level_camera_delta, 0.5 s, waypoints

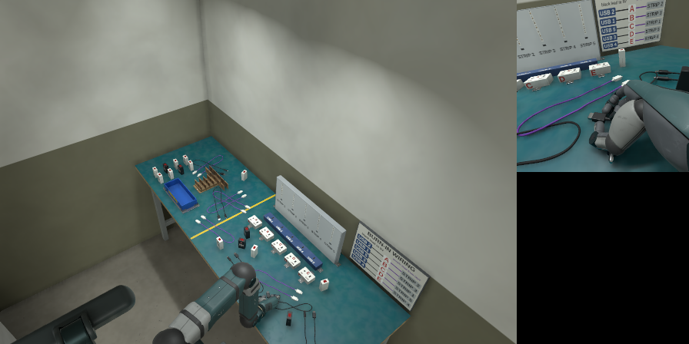R 66 1617 968, -10 65 76, 99 -1 13, 9, tips 18 30 107, 18 64 107, 6 42 75. Base. Camera 1617, 1 65 76, 100 -1 0

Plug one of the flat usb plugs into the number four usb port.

R498495502501500501511t499494500i499506500m500505505 B500500499
